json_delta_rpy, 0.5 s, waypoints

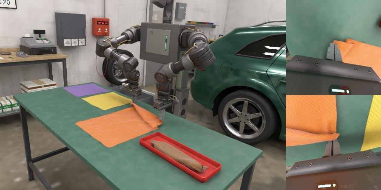R 316 -8 847, -14 0 -99, -1 -100 0, 3. L 359 277 849, -5 -5 -100, 100 -1 -5, 1. Base. Camera 1307 1061 1389, -67 -67 -31, -72 69 5

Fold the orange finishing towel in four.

{"right": {"position": {"x": -4.0, "y": -10.1, "z": 14.9}, "rotation": {"roll": -0.1, "pitch": 2.2, "yaw": 0.0}, "grip": 0.05}, "left": {"position": {"x": -13.3, "y": 1.8, "z": 12.2}, "rotation": {"roll": -0.1, "pitch": 3.5, "yaw": 0.0}, "grip": 0.00}}
